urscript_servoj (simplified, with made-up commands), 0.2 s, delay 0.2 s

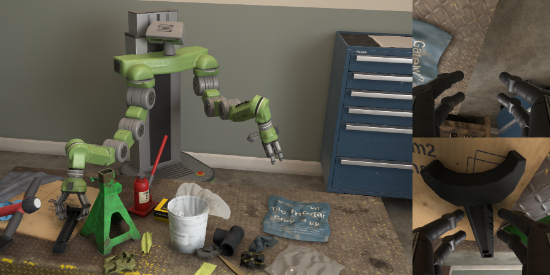R joints 56 41 23 56 148 115 40, 476 -738 37, 32 -30 -90, 68 73 0, 49, tips 18 -32 147, 18 32 146, -18 32 146, -18 -32 146. L joints -16 63 29 25 38 -146 38, 703 107 156, 16 30 -94, -88 47 0, 51, tips 18 34 147, 18 -34 147, -18 -34 147, -18 34 147. Torso joints 151. Camera 1984 -1276 1008, -73 57 -38, 61 79 2
right: servoj([0.9765, 0.7118, 0.4015, 0.9690, 2.5757, 2.0061, 0.7029])
right: rq_move(157)
right: set_thumb([0.018, -0.032, 0.147])
right: set_index([0.018, 0.032, 0.146])
right: set_middle([-0.018, 0.032, 0.146])
right: set_ring([-0.018, -0.032, 0.146])
left: servoj([-0.2760, 1.1071, 0.5018, 0.4442, 0.6571, -2.5505, 0.6586])
left: rq_move(151)
left: set_thumb([0.018, 0.034, 0.147])
left: set_index([0.018, -0.034, 0.147])
left: set_middle([-0.018, -0.034, 0.147])
left: set_ring([-0.018, 0.034, 0.147])
set_torso([0.151])

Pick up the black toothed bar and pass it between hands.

right: servoj([0.9688, 0.8248, 0.3317, 0.8576, 2.5874, 1.9617, 0.7357])
right: set_index([0.018, 0.033, 0.146])
right: set_ring([-0.018, -0.033, 0.147])
left: rq_move(150)
